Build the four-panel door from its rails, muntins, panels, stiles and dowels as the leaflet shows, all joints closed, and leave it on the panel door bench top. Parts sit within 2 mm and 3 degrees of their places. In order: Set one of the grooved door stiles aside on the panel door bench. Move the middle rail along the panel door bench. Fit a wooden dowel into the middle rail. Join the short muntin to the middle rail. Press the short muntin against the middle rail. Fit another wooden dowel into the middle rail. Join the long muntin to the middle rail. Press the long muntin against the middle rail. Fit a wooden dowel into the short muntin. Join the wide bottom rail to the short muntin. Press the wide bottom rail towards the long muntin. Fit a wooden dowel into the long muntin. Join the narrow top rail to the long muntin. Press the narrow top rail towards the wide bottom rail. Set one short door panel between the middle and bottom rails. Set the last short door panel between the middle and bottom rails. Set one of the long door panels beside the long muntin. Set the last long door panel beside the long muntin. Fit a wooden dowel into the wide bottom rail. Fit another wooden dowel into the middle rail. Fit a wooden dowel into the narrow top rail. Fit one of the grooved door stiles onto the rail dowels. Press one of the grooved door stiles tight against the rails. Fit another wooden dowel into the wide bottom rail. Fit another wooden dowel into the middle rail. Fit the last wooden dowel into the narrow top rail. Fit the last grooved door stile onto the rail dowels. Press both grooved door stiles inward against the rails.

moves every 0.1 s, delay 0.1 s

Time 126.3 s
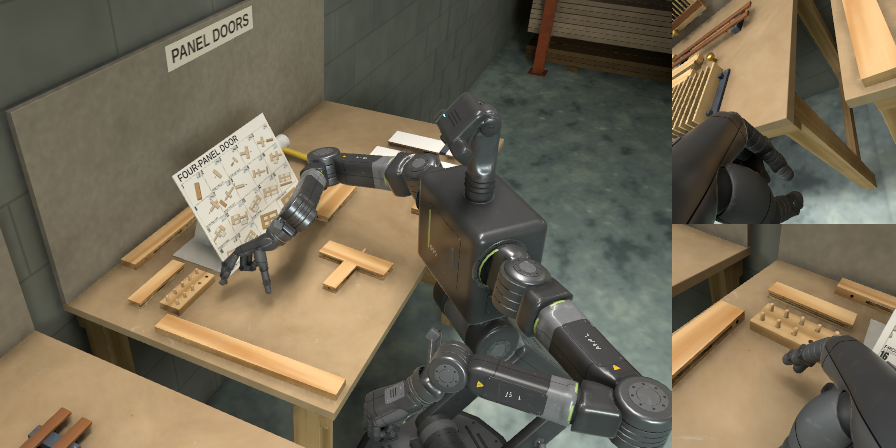C534 R449759562487589456404500528096t515488623i524606624m507606625r490540566l479539560e495728653 L527757452500600500600500497004t515467625i516440626m507456574r490460566l478461559e624708423

hold
hold
hold
R491496503502501499500t500502501i500497501m500497500
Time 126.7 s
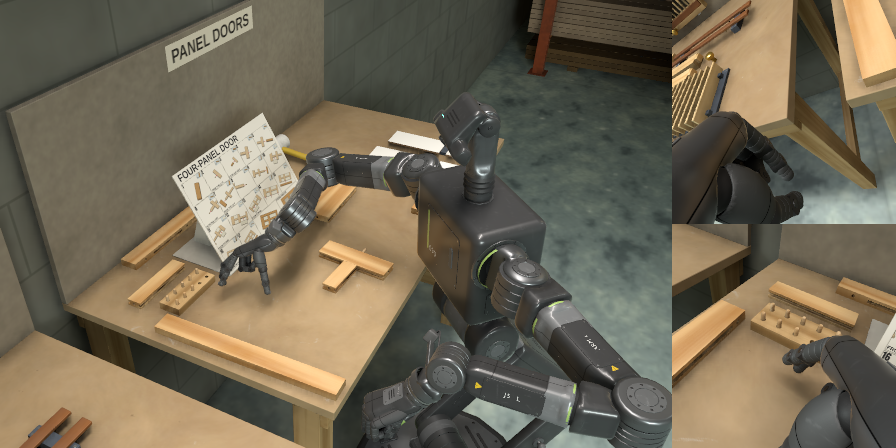C534 R448760562487589456404500528096t515488623i524606624m507606625r490540566l479539560e495728653 L527757452500600500600500497004t515467625i516440626m507456574r490460566l478461559e624708423

R479494505504502498500t500508501i500492501m500492500
R466492508507503497500t500512501i500489501m500488500
R459492510509503497500t500514501i500488500m500488500
R454492512510504496500i500489500m500488500
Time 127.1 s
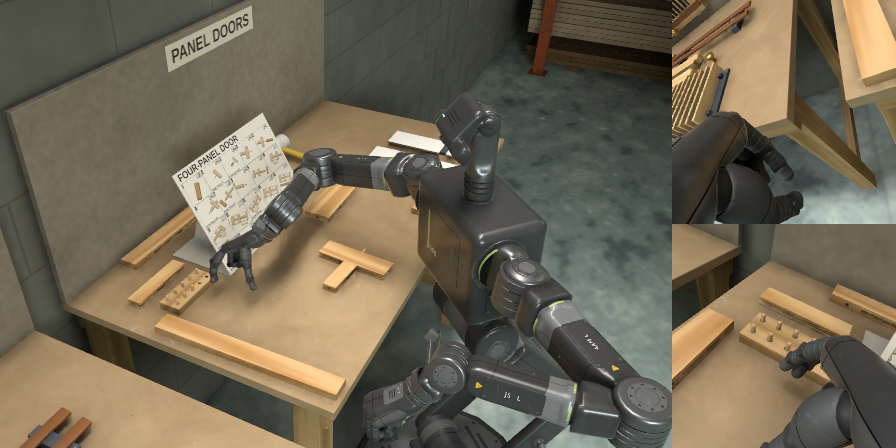C534 R439758564489592463405501530085t515496624i524596626m507596625r490540566l479539560e493726650 L527757452500600500600500497004t515467625i516440626m507456574r490460566l478461559e624708423

R452494512510504496500i500489500m500488500
R450496512511504496500t500502498i500496500m500495500e483489474
R450498512511504496500t500507499i500496500m500495500e483488471
R450500513511504496500t500502500i500499500m500498500e483489467
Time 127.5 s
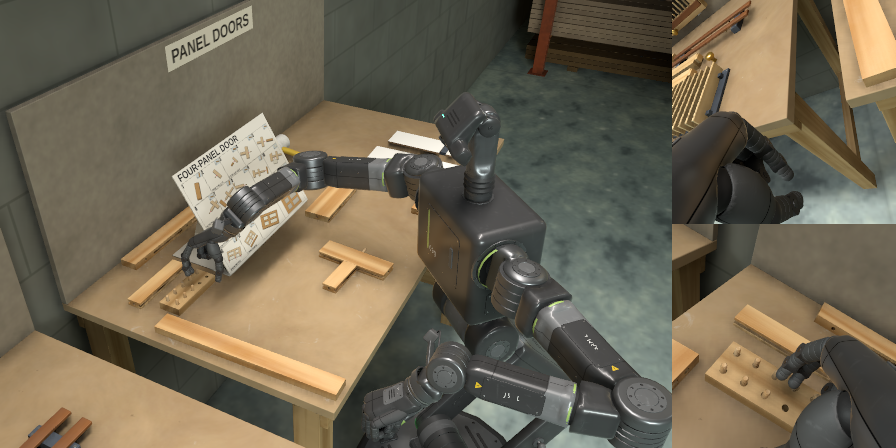C534 R419756569493597477406502535065t515505625i524585626m506585625r490540566l479539560e486723640 L527757452500600500600500497004t515467625i516440626m507456574r490460566l478461559e624708423

R452502512511504497500t500505500i500495499m500495499r500500497l500500497e484490463
R453503512511504497500i500498500m500499500r500500501l500499500
R455504511510504497500t500505500m500498500r501500500l500499500
R462505510508504498500t500501500m500501500r500500502l500500501
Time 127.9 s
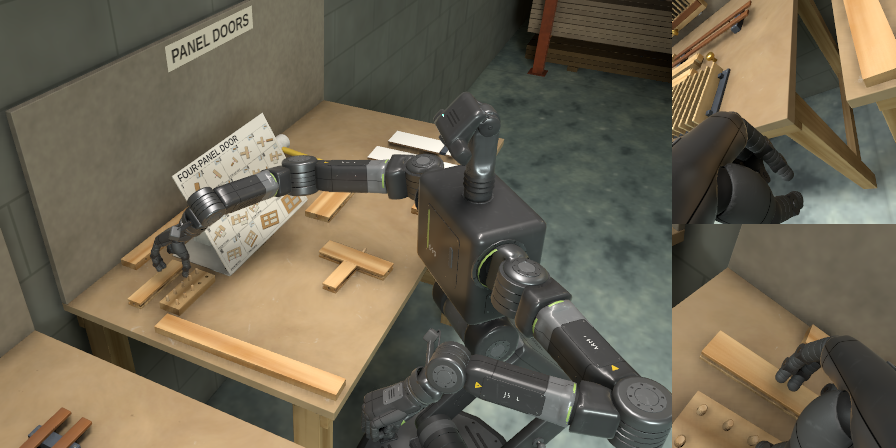C534 R399757574499600492409502540056t515511624i524582625m506581625r490540565l479539559e480718625 L527757452500600500600500497004t515467625i516440626m507456574r490460566l478461559e624708423

R472504507507503499500m500501500
R485502505
hold
hold
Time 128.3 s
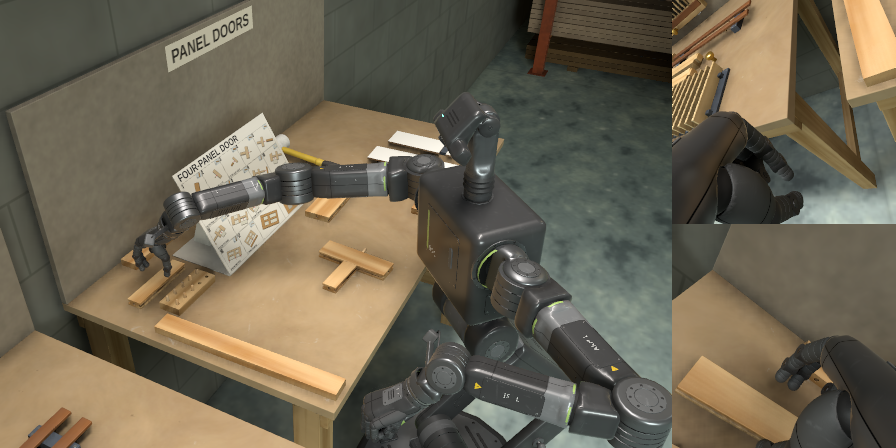C534 R389759576501600500410501543056t515511624i524582626m506582625r490540566l478539559e477715611 L527757452500600500600500497004t515467625i516440626m507456574r490460566l478461559e624708423

hold
hold
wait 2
R500499501
R500499502
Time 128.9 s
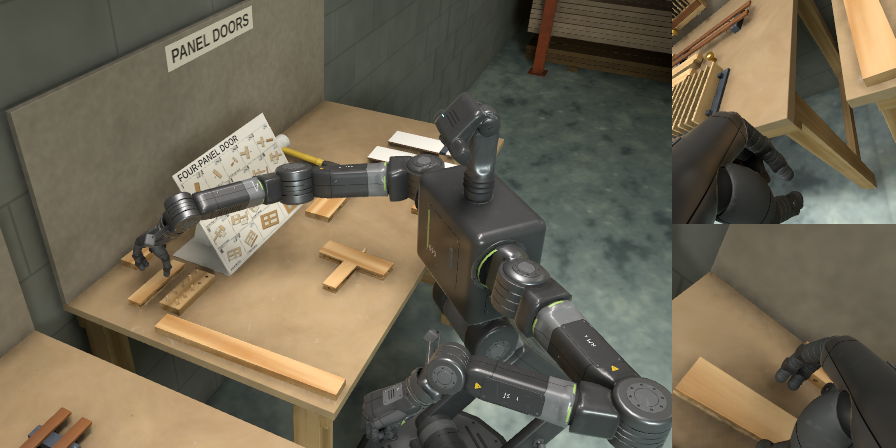C534 R389759576500600500410500543056t515511624i524582626m506582625r490540566l478539559e477716611 L527757452500600500600500497004t515467625i516440626m507456574r490460566l478461559e624708423

hold
hold
R501504501
R501509501
R501514501
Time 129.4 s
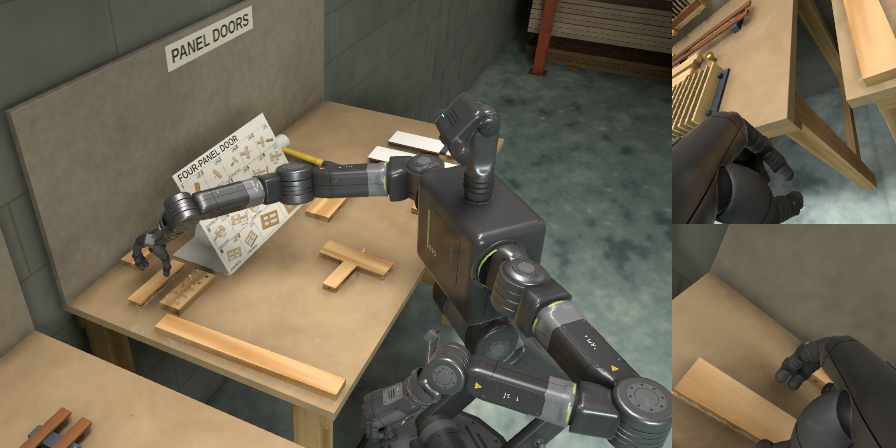C534 R389760577500600500410500543056t515511624i524582626m506582625r490540566l478539559e477716611 L527757452500600500600500497004t515467625i516440626m507456574r490460566l478461559e624708423

R501516501
R501517501
R501515501
R501512501
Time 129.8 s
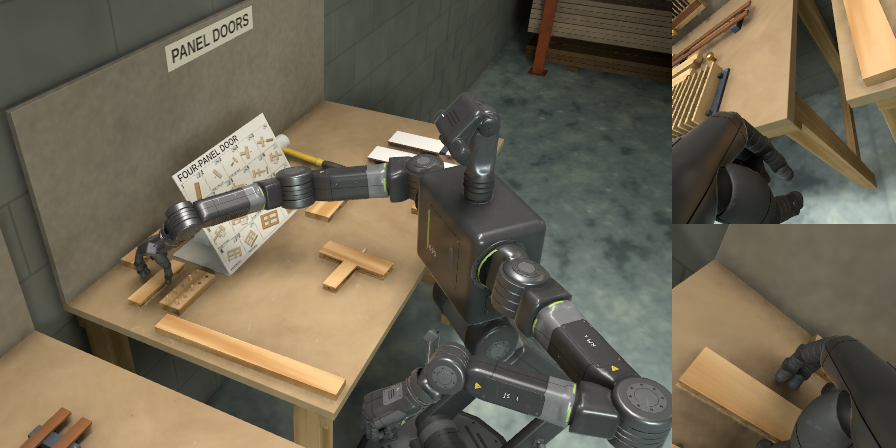C534 R389766577500600500410500543056t515511624i524582626m506582625r490540566l478539559e478719611 L527757452500600500600500497004t515467625i516440626m507456574r490460566l478461559e624708423

R501508501
R500503501
hold
hold
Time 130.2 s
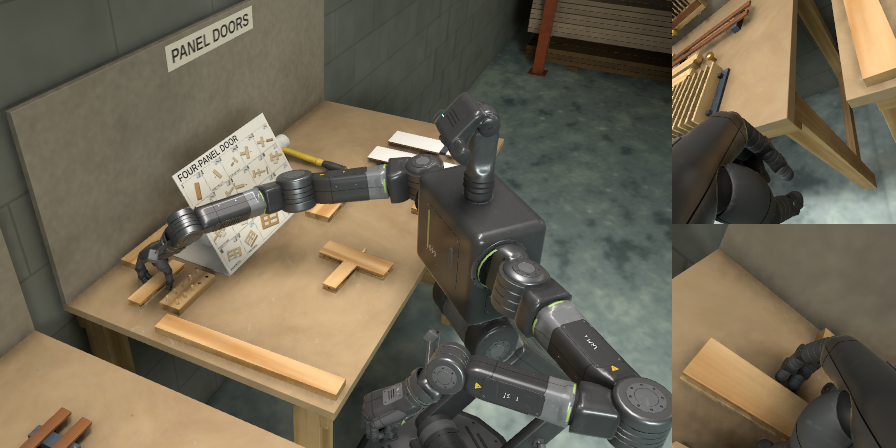C534 R389770577500600500410500544056t515511624i524582626m506582625r490540566l478539559e478721610 L527757452500600500600500497004t515467625i516440626m507456574r490460566l478461559e624708423

R501499501t500503500i500497500m500497500
Rt500508500i500492500m500492500
Rt500512500i500488500m500488500
Rt500511500i500488500m500488500
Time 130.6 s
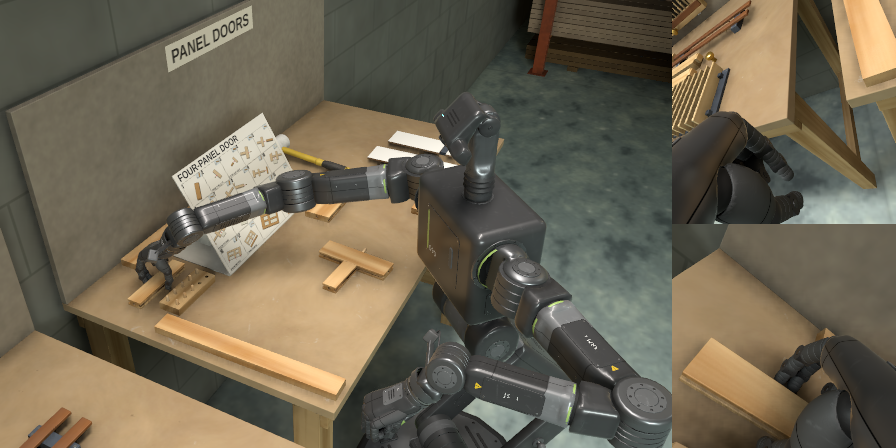C534 R389770577500600500410500543042t515518625i524575626m506575625r490540566l478539559e478721610 L527757452500600500600500497004t515467625i516440626m507456574r490460566l478461559e624708423

Rt500511500i500494500m500489500
Rt500500499i500498500m500500499
Rt501512497i499494498m499496498r500500498l501500499
Rt502525492i498488496m499490495r500500497l501500497
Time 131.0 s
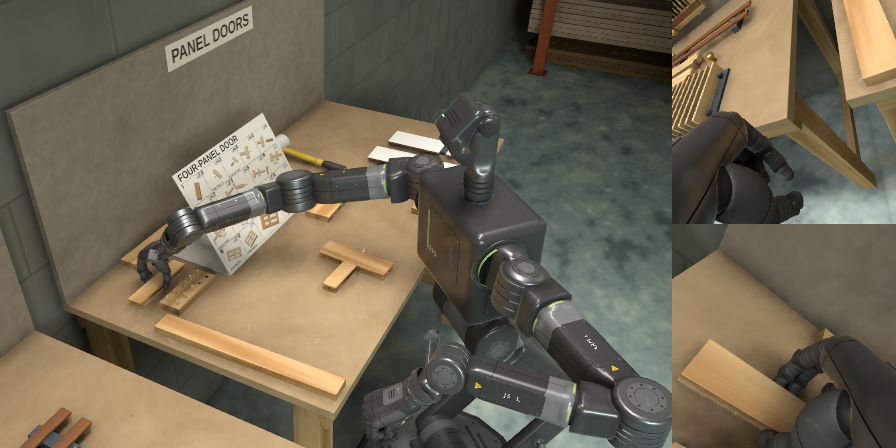C534 R389770577500600500410500544035t515520624i524571626m506571625r490540566l479539559e478721610 L527757452500600500600500497004t515467625i516440626m507456574r490460566l478461559e624708423

R501498501t503533489i498484495m499485495
R501493501t503531490r500500497l501500497
R500487501i498483496m500484495r500500497l501500498
R500480501l500500498
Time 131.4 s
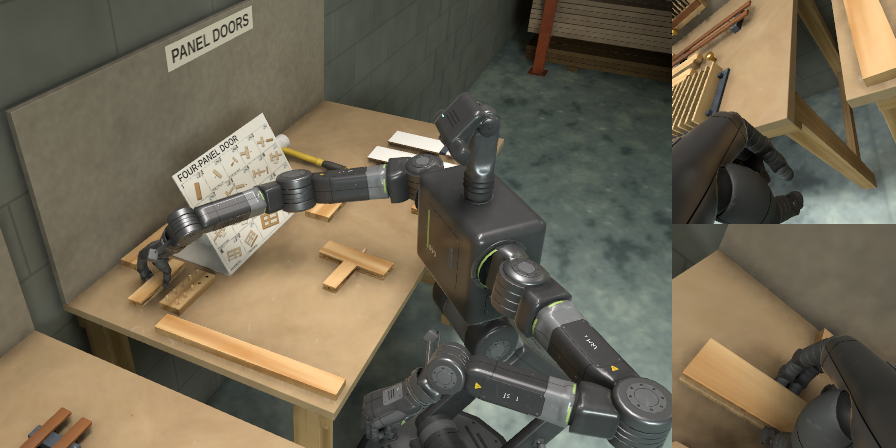C534 R389769577500600500410500543032t515523624i523570625m506570625r490540562l479539556e478721611 L527757452500600500600500497004t515467625i516440626m507456574r490460566l478461559e624708423

R501475501r500500497l500500498
R501472501
R501474501t503531490i499483495m499485494r500501497l500501498e498485501
R501478501
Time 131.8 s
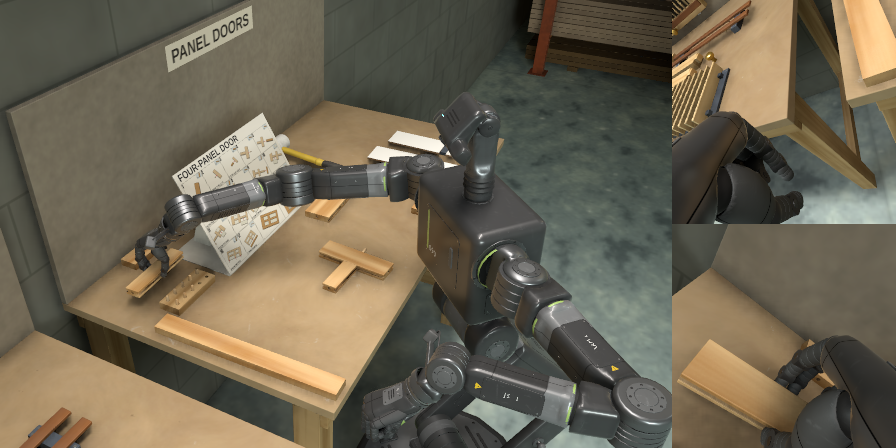C534 R389759577500600500410500544032t515523624i523570626m507570625r490540559l479539554e478717611 L527757452500600500600500497004t515467625i516440626m507456574r490460566l478461559e624708423

R501483501
R501490500r500501498l500501499
hold
hold
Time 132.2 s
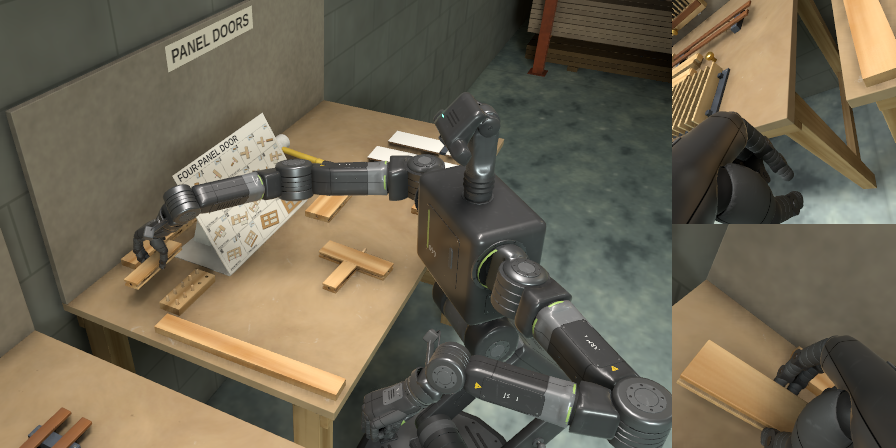C534 R389754577500600500410500543032t515523624i524569625m506570625r490541557l478541552e477713611 L527757452500600500600500497004t515467625i516440626m507456574r490460566l478461559e624708423

Rr499501499l500501499
hold
R506494500
R514487498
R525478495
R535471492
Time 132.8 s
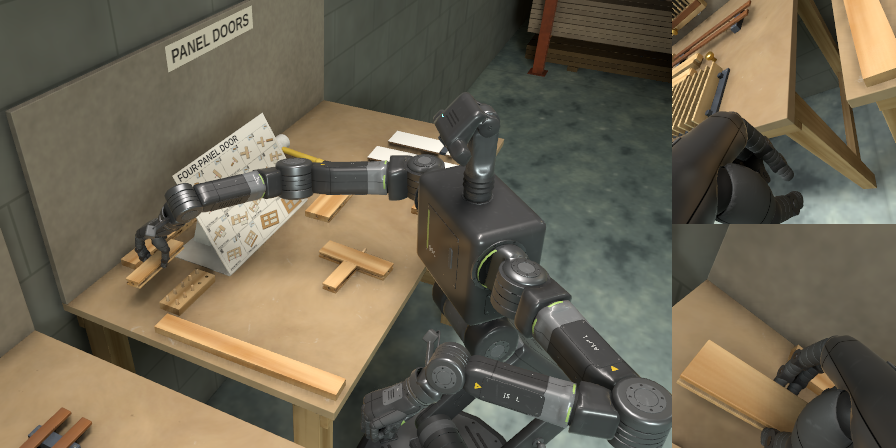C534 R392752576500600500410500543032t515523624i524569625m506570625r490542556l478542551e477713613 L526757452500600500600500497004t515467625i516440626m507456574r490460566l478461559e624708423

R543467491
R546466493
R549468496e505488522
R550472499
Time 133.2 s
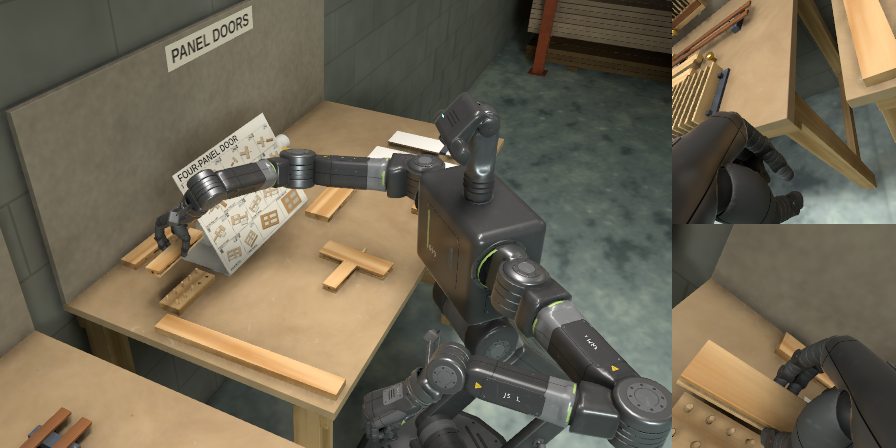C534 R408740573499600500410499543032t515523624i524569625m506570625r490542556l478542551e479710623 L527757452500600500600500497004t515467625i516440626m507456574r490460566l478461559e624708423

R548480504
R539491510e508495523
R526503515e509495524
R512512517e508499520
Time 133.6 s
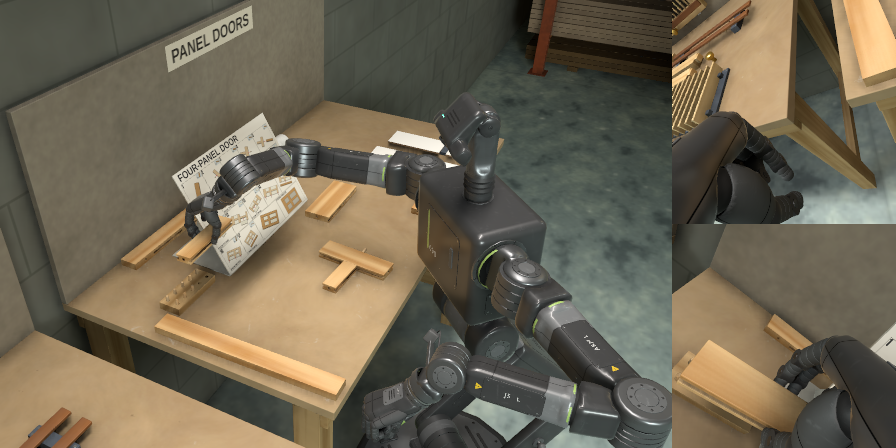C534 R426732574499600500410499543032t515523624i524569625m506570625r490542556l478542551e481707632 L527757452500600500600500497004t515467625i516440626m507456574r490460566l478461559e624708423

R503514513
R500507507
hold
hold
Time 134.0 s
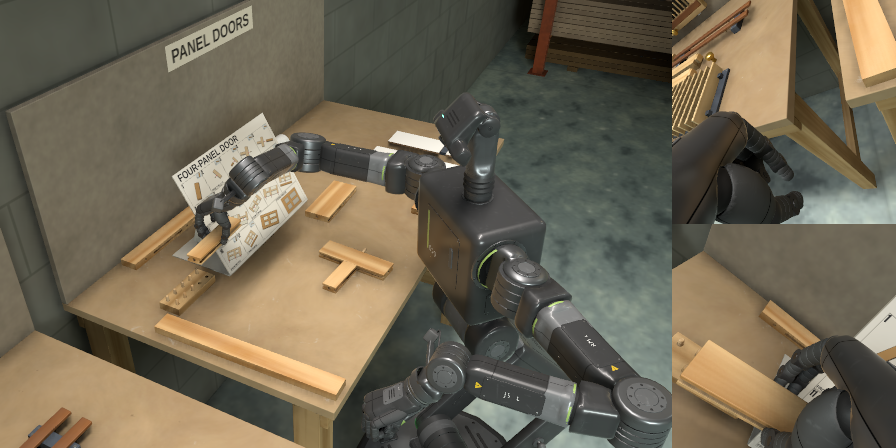C534 R429736579500600500410500543032t515523624i524569625m506570625r490542556l478542551e484708638 L527757452500600500600500497004t515467625i516440626m507456574r490460566l478461559e624708423

hold
Rt504531490r500501500 B499500497
B497500490
B493501478
R501499501 B488502466
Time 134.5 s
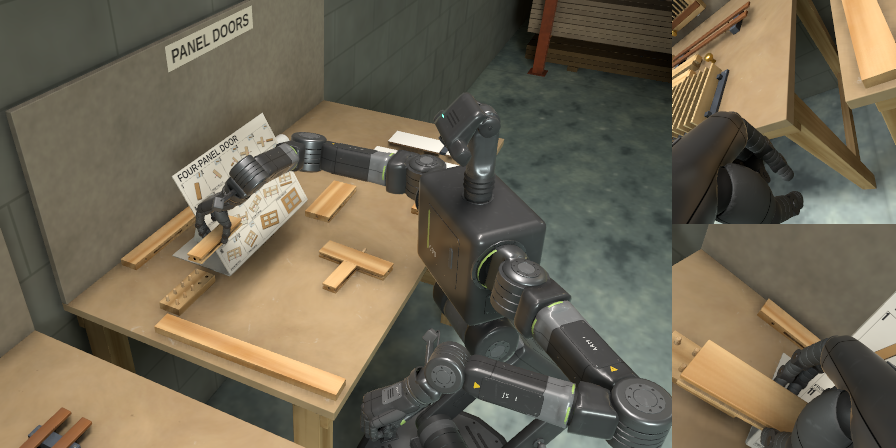C534 R430736581500600500410500544032t515523624i524569625m506570625r490543556l478542551e485708639 L526757453500600500600500496004t515467625i516440626m507456574r490460566l478461559e623708423

B484503454
B482503445
B479503436
B476504429
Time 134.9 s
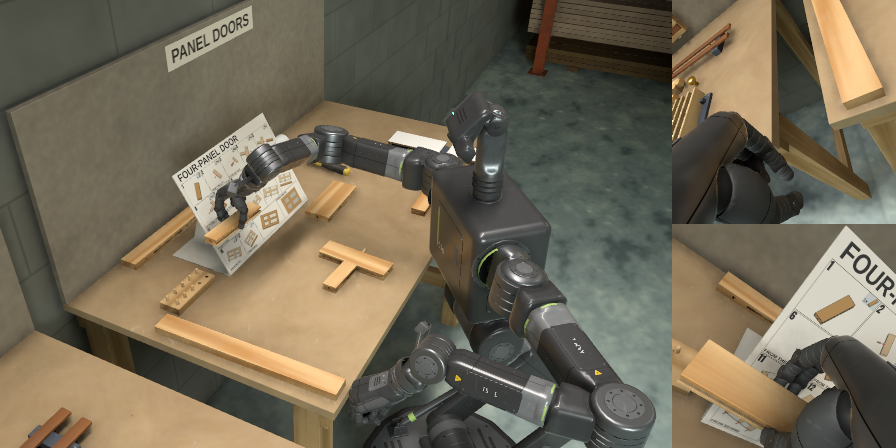C534 R442736603500600500418500557032t515522624i524569625m506570625r490543556l478542551e509708656 L519757463500600500598500482004t515467625i516440626m507456574r490460566l478461559e609708419

B474505423
B474505419
B473505417
B473506418
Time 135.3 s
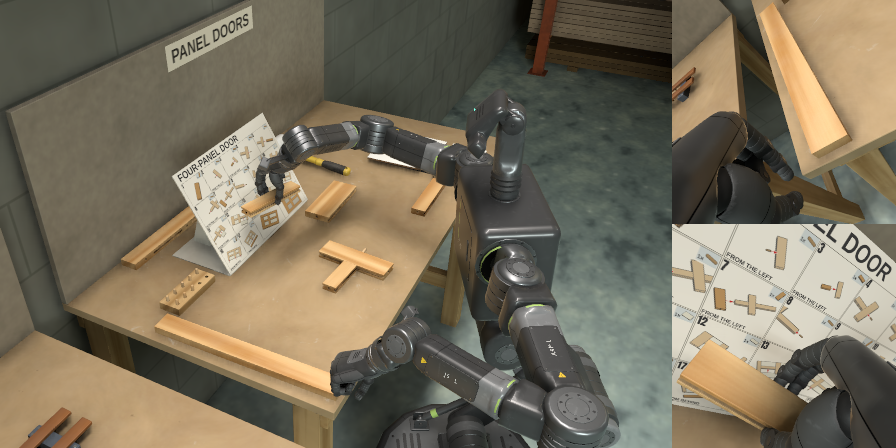C534 R467736635500600500432500574032t515522624i524569625m506570625r490543556l478542551e545708671 L511757481500600500592500461004t515467625i516440626m507456574r490460566l478461559e588708418

R501499500 B473505421
B475505424
B477504429
B479504436
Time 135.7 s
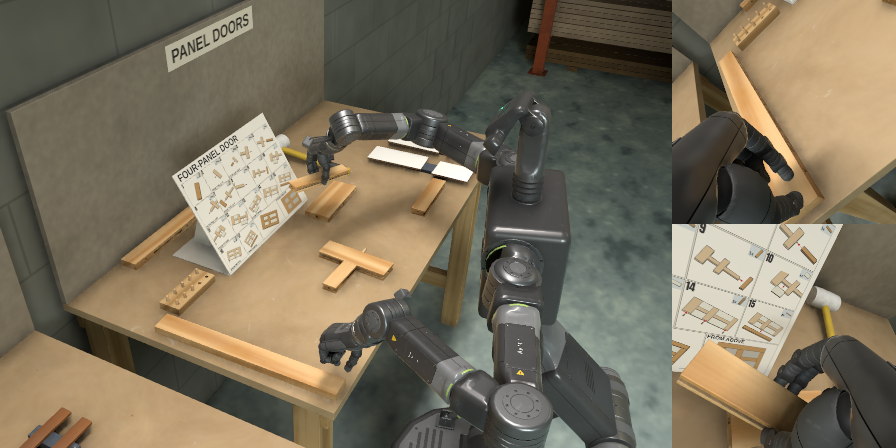C534 R499736660500600500451500587032t515523624i524569625m506570625r490543556l478542551e582708677 L507757500500600500581500441004t515467625i516440626m507456574r490460566l478461559e569708421

B482503445
B485503455
B489502466
B492501478
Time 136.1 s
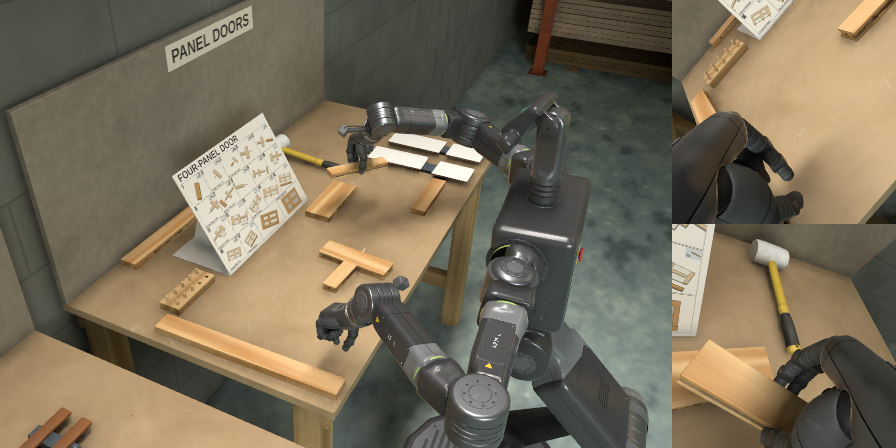C534 R521736671500600500463500593032t515523624i524569625m506570625r490543556l478542551e601708678 L507757512500600500572500430004t515467625i516440626m507456574r490460566l478461559e559708424

hold
hold
hold
hold
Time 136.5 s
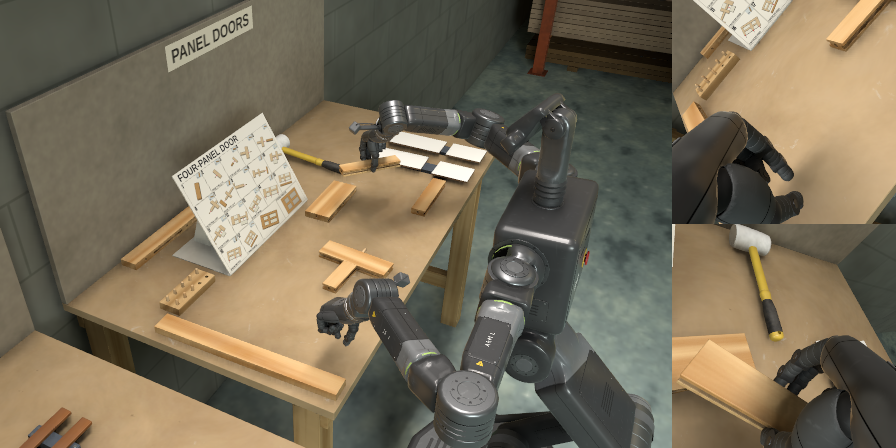C534 R528736673500600500467500594032t515523624i524569625m506570625r490543556l478542551e608708677 L508757515500600500569500428004t515467625i516440626m507456574r490460566l478461559e556708425

hold
hold
R503503492500496500500 L494498509501499499500
R505508484500491500500 L486498520502497498500
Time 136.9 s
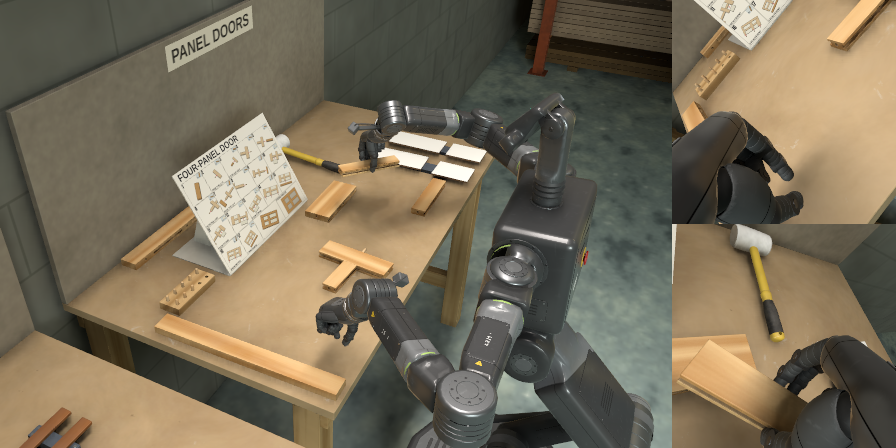C534 R527736674500600500467500594032t515523624i524569625m506570625r490543556l478542551e608708677 L507757515500600500569500428004t515467625i516440626m507456574r490460566l478461559e556708425

R507513475500486500500 L482498533504496497500
R507516469500483500500 L484497541505494496500
R508518465500481500500 L492497548506493495500
R510518464499480500500 L500497553507492495500
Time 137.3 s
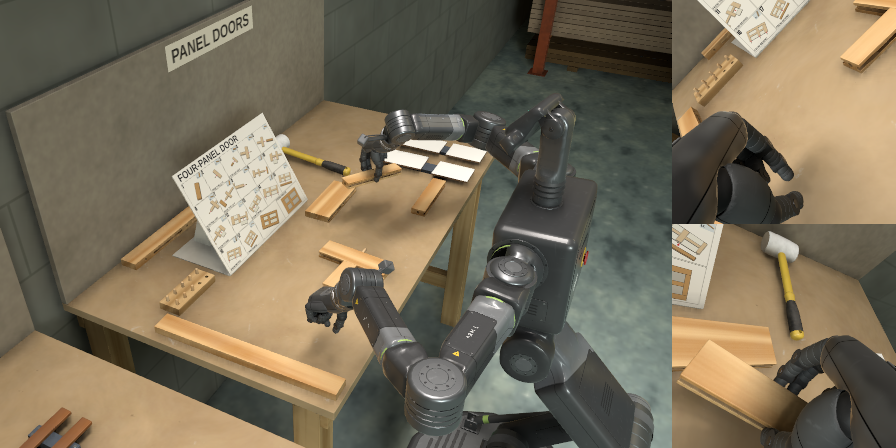C534 R530741664500600500451500587032t515522624i524569625m506570625r490543556l478542551e611711678 L501756527504600505573501432004t515467625i516440626m507456574r490460566l478461559e543707433

R510518464499480500500 L503499554507492495500
R510518464500480500500 L501500555508492494500e463498541
R509518465500480500500 L497504554508492494500
R509518467499482500500 L494507551507492495500
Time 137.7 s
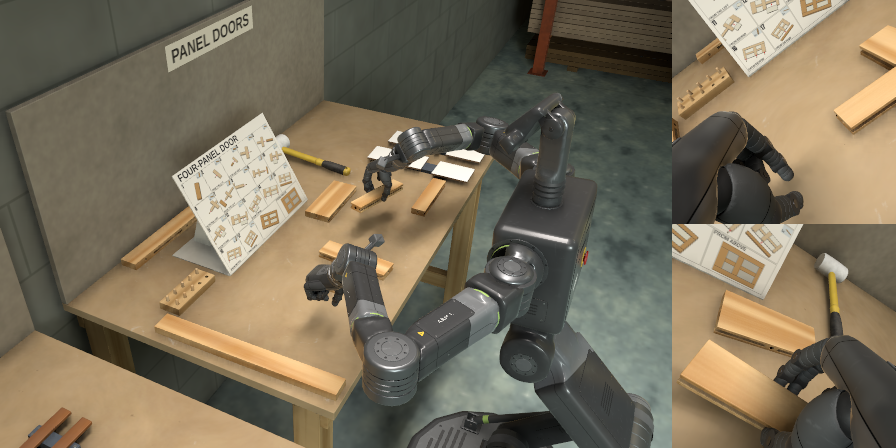C534 R534749649500600500428500570032t515523624i524569625m506570625r490543556l478542551e614715679 L501756549511598516580501440004t515467625i516440626m507456574r490460566l478461559e526706448

R507520473499486500500e503506500 L495513543506493496500
R505521481500490500500 L496516533505495497500
R504520489500494500500 L498519519503497498500
R502516495 L500520508
